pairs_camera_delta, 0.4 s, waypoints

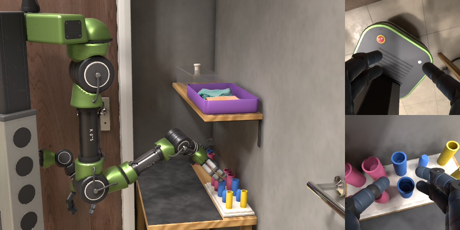R 184 224 1708, 74 65 15, 0 23 -97, 36, tips 0 -27 145, 12 26 147, -12 26 147. L -374 397 1855, 0 97 24, 98 5 -18, 56, tips 0 37 145, 12 -36 147, -12 -36 146. Base. Camera 1480, 0 -97 -24

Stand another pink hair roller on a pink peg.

R: position x=-16 y=-41 z=+87 rotation rx=+1.1 ry=-7.0 rz=-1.7 grip=+1 thumb thumb_x=+0 thumb_y=-1 thumb_z=+0 index index_x=+0 index_y=+1 index_z=+0 middle middle_x=+0 middle_y=+0 middle_z=+0 | L: position x=+0 y=+0 z=+0 rotation rx=+0.0 ry=+0.0 rz=-0.1 index index_x=+0 index_y=-1 index_z=+0 middle middle_x=+0 middle_y=+0 middle_z=+0 | base forward=+0 left=+0 turn_left=+0.0
